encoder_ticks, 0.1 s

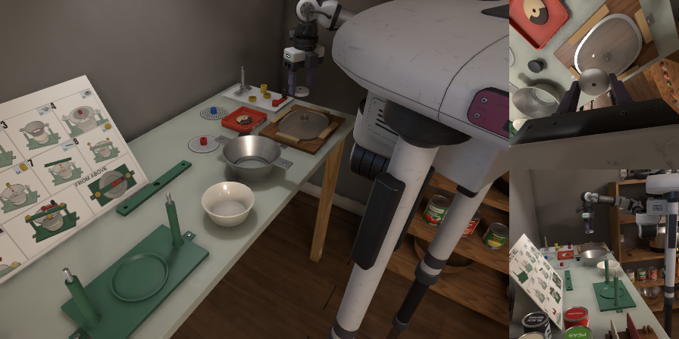R joints 77 105 -68 113 -67 103 -135, 632 -117 957, 0 1 -100, -4 -100 -1, 53. Torso joints 500. Base. Camera -64 517 1360, 66 -44 -61, -56 -83 1
2921,3243,1270,3337,1287,3214,508,53,500,0,0,2048

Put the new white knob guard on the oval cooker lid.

2947,3261,1248,3303,1281,3208,455,42,499,0,0,2048
